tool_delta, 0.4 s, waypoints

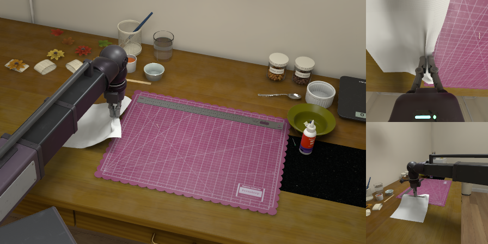R -135 1156 1350, 0 100 1, 100 0 -8, 2. Camera 1967, 4 66 75, 100 -5 0

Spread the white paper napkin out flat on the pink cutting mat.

R477592499499500513503
